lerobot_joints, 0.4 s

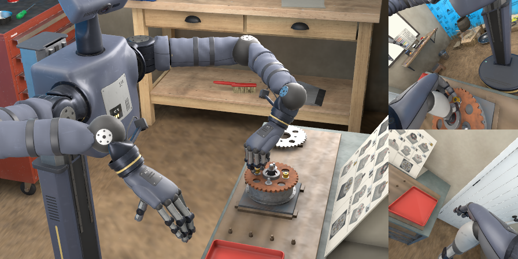R joints 5 107 4 118 -90 58 -147, 469 -396 1105, 0 0 -100, 100 0 0, 96, tips 15 -12 123, 21 106 124, 4 106 125, -13 107 122, -28 104 102. L joints 89 31 -94 81 126 -77 -79, 507 73 970, 0 1 -100, 55 83 0, 3, tips 15 -34 125, 16 -59 126, 6 -44 74, -10 -40 66, -21 -39 59. Torso joints 692. Base. Camera 939 -1207 1826, -38 79 -48, 91 42 -4
{"right_j1.pos": 4.9, "right_j2.pos": 107.5, "right_j3.pos": 4.3, "right_j4.pos": 118.0, "right_j5.pos": -89.6, "right_j6.pos": 57.8, "right_j7.pos": -146.5, "right_grip.pos": 100, "right_thumb_x.pos": 14.9, "right_thumb_y.pos": -12.0, "right_thumb_z.pos": 123.1, "right_index_x.pos": 21.1, "right_index_y.pos": 105.6, "right_index_z.pos": 124.2, "right_middle_x.pos": 3.9, "right_middle_y.pos": 106.3, "right_middle_z.pos": 125.3, "right_ring_x.pos": -12.6, "right_ring_y.pos": 106.7, "right_ring_z.pos": 121.6, "right_little_x.pos": -28.2, "right_little_y.pos": 104.4, "right_little_z.pos": 102.2, "left_j1.pos": 89.3, "left_j2.pos": 30.6, "left_j3.pos": -93.7, "left_j4.pos": 80.7, "left_j5.pos": 126.2, "left_j6.pos": -77.1, "left_j7.pos": -78.8, "left_grip.pos": 3, "left_thumb_x.pos": 15.1, "left_thumb_y.pos": -33.5, "left_thumb_z.pos": 124.6, "left_index_x.pos": 15.9, "left_index_y.pos": -59.3, "left_index_z.pos": 125.9, "left_middle_x.pos": 6.5, "left_middle_y.pos": -43.9, "left_middle_z.pos": 74.1, "left_ring_x.pos": -9.7, "left_ring_y.pos": -39.8, "left_ring_z.pos": 66.3, "left_little_x.pos": -21.0, "left_little_y.pos": -39.0, "left_little_z.pos": 59.3, "t1.pos": 692.2, "forward.pos": 0.0, "left.pos": 0.0, "turn_left.pos": 0.0}

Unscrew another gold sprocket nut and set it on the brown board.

{"right_j1.pos": 5.1, "right_j2.pos": 107.2, "right_j3.pos": 3.9, "right_j4.pos": 118.1, "right_j5.pos": -90.0, "right_j6.pos": 57.7, "right_j7.pos": -146.4, "right_grip.pos": 100, "right_thumb_x.pos": 14.9, "right_thumb_y.pos": -12.0, "right_thumb_z.pos": 123.1, "right_index_x.pos": 21.1, "right_index_y.pos": 105.6, "right_index_z.pos": 124.3, "right_middle_x.pos": 3.9, "right_middle_y.pos": 106.3, "right_middle_z.pos": 125.3, "right_ring_x.pos": -12.6, "right_ring_y.pos": 106.7, "right_ring_z.pos": 121.6, "right_little_x.pos": -28.2, "right_little_y.pos": 104.3, "right_little_z.pos": 102.2, "left_j1.pos": 93.7, "left_j2.pos": 40.1, "left_j3.pos": -100.1, "left_j4.pos": 97.1, "left_j5.pos": 115.4, "left_j6.pos": -52.5, "left_j7.pos": -41.9, "left_grip.pos": 0, "left_thumb_x.pos": 16.5, "left_thumb_y.pos": -48.1, "left_thumb_z.pos": 119.1, "left_index_x.pos": 17.8, "left_index_y.pos": -45.9, "left_index_z.pos": 120.4, "left_middle_x.pos": 6.5, "left_middle_y.pos": -43.9, "left_middle_z.pos": 71.1, "left_ring_x.pos": -9.7, "left_ring_y.pos": -39.8, "left_ring_z.pos": 63.3, "left_little_x.pos": -21.0, "left_little_y.pos": -39.0, "left_little_z.pos": 56.3, "t1.pos": 694.3, "forward.pos": 0.0, "left.pos": -0.1, "turn_left.pos": 0.0}
